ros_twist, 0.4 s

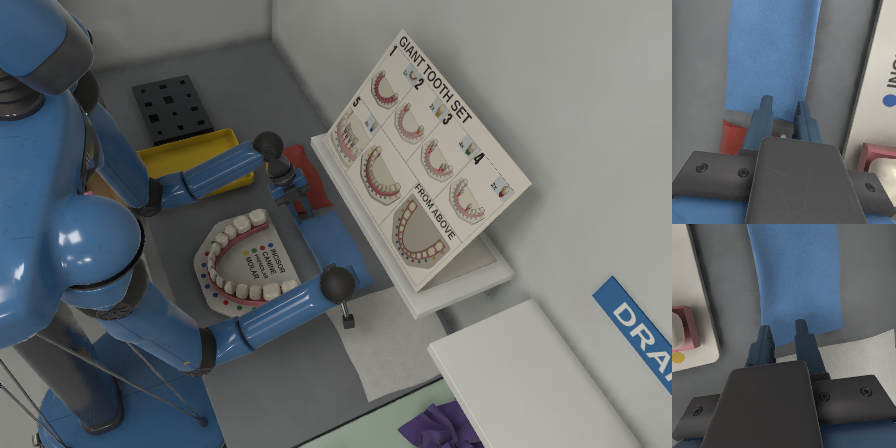R 542 -120 55, 28 43 -86, 95 3 32, 26. L 535 97 54, 31 -41 -86, -95 -3 -32, 26. Base. Camera 163 -695 1252, 30 50 -81, 92 -38 10

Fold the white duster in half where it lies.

right_twist: {linear: {x: 0.014, y: -0.035, z: -0.002}, angular: {x: 0.02, y: -0.02, z: 0.00}}
right_gripper: {position: 0.043}
left_twist: {linear: {x: 0.014, y: -0.035, z: 0.003}, angular: {x: -0.01, y: -0.02, z: 0.00}}
left_gripper: {position: 0.043}
cmd_vel: {linear: {x: 0.000, y: 0.000}, angular: {z: 0.000}}
